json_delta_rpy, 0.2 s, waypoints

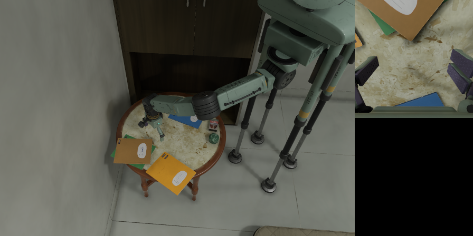R 608 -379 566, -1 0 -100, -12 -99 0, 120. Base. Camera 1202 410 1933, -43 -45 -79, -72 69 0

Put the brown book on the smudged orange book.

{"arm": {"position": {"x": 120.3, "y": -4.5, "z": 0.0}, "rotation": {"roll": -0.4, "pitch": -0.5, "yaw": 7.4}}, "base": {"forward": -0.1, "left": 0.1, "turn_left": 0.0}}
